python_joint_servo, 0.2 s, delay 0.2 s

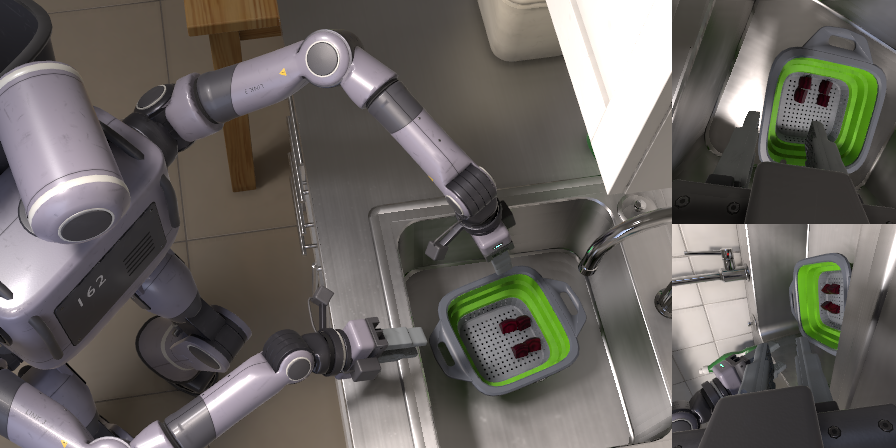R joints 86 -1 -79 72 -128 38 -63, 573 186 988, 57 72 -40, -16 -38 -91, 24. L joints -51 143 33 69 -63 62 -104, 589 414 935, 28 15 -95, 84 -51 17, 45. Torso joints 268. Camera 786 -345 2480, -25 37 -89, 81 58 1
right.servo_j([1.497, -0.012, -1.385, 1.256, -2.233, 0.659, -1.104])
right.gripper.move(0.024)
left.servo_j([-0.892, 2.494, 0.575, 1.201, -1.095, 1.090, -1.817])
left.gripper.move(0.045)
torso.move(0.268)

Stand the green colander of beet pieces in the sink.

finish()
